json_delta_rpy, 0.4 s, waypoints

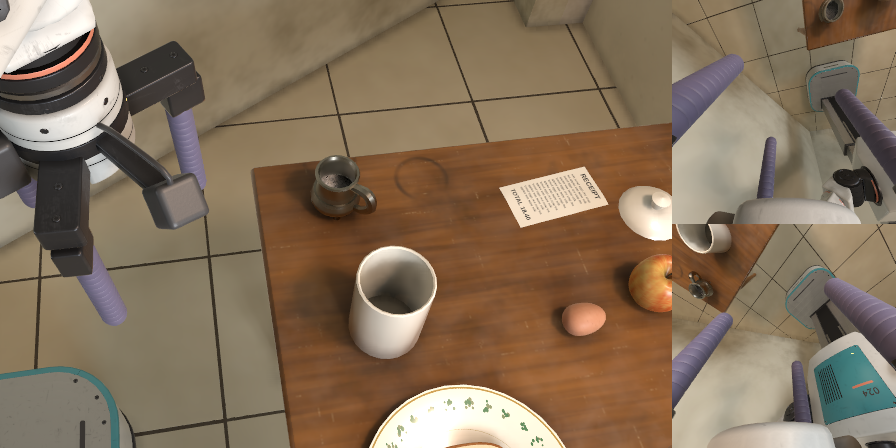R 431 -70 434, 2 2 -100, -3 -100 -2, 116. L 588 399 464, 0 0 -100, 0 -100 0, 116. Camera 513 -356 861, 15 52 -84, 98 -18 6

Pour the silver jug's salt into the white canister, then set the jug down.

{"right": {"position": {"x": 23.1, "y": 54.3, "z": -55.5}, "rotation": {"roll": 11.6, "pitch": -8.8, "yaw": -12.1}}, "left": {"position": {"x": 0.1, "y": -0.1, "z": -0.1}, "rotation": {"roll": 0.1, "pitch": 0.0, "yaw": 0.0}}}
